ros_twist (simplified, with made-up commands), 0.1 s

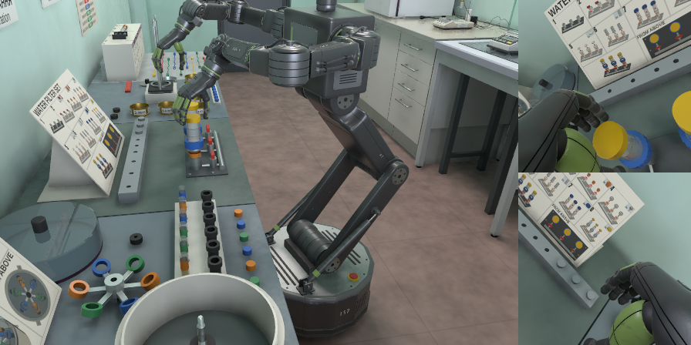R 446 -352 1013, 0 0 -100, 100 -1 0, 61, tips 15 9 124, 21 85 126, 4 85 126, -12 85 122, -28 87 109. L 485 27 957, -1 -1 -100, -100 1 1, 62, tips 15 -8 124, 21 -85 125, 4 -85 125, -12 -85 121, -27 -87 109. Base. Camera 822 1194 1409, -38 -80 -47, -90 43 1

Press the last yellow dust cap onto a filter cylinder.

right_twist: {linear: {x: 0.000, y: 0.000, z: 0.000}, angular: {x: 0.00, y: 0.00, z: 0.00}}
right_gripper: {position: 0.061}
right_thumb: {thumb_x: 0.000, thumb_y: 0.000, thumb_z: 0.000}
right_index: {index_x: 0.000, index_y: 0.000, index_z: 0.000}
right_middle: {middle_x: 0.000, middle_y: 0.000, middle_z: 0.000}
right_ring: {ring_x: 0.000, ring_y: 0.000, ring_z: 0.000}
right_little: {little_x: 0.000, little_y: 0.000, little_z: 0.000}
left_twist: {linear: {x: -0.002, y: 0.002, z: 0.068}, angular: {x: 0.00, y: 0.00, z: 0.00}}
left_gripper: {position: 0.060}
left_thumb: {thumb_x: 0.000, thumb_y: 0.000, thumb_z: 0.000}
left_index: {index_x: -0.004, index_y: 0.010, index_z: 0.006}
left_middle: {middle_x: 0.000, middle_y: 0.000, middle_z: 0.000}
left_ring: {ring_x: 0.000, ring_y: 0.000, ring_z: 0.000}
left_little: {little_x: 0.000, little_y: 0.000, little_z: 0.000}
cmd_vel: {linear: {x: 0.000, y: 0.000}, angular: {z: 0.00}}
